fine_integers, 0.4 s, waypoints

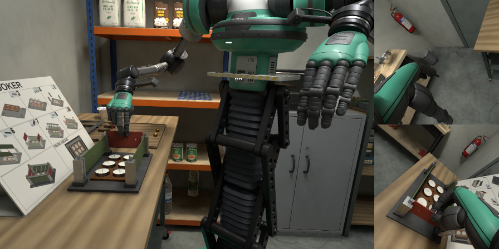R 357 -252 952, 7 6 -100, 76 65 9, 0, tips 15 43 124, 24 53 125, 6 53 125, -10 43 56, -22 41 51. L 392 337 1113, 0 1 -100, -100 1 0, 96, tips 15 12 123, 21 -106 124, 4 -106 125, -13 -107 122, -28 -104 102. Base. Camera 852 445 1191, -74 -63 -24, -66 75 3
35707,-25161,95247,12951,28142,1277,0,1505,4288,12366,2366,5297,12472,609,5306,12501,-994,4293,5586,-2178,4115,5109,39249,33657,111345,-22088,22267,123,9600,1504,1199,12309,2111,-10565,12424,396,-10618,12530,-1255,-10691,12154,-2812,-10442,10219,0,0,0

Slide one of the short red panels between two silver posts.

35726,-25178,93921,12951,28130,1275,0,2295,8691,9363,1798,3076,11201,396,3019,11015,-1006,4319,5571,-2138,4115,5104,39264,33673,111336,-22100,22278,109,9600,1502,1195,12310,2112,-10563,12425,395,-10616,12531,-1257,-10692,12153,-2813,-10441,10220,15,11,2
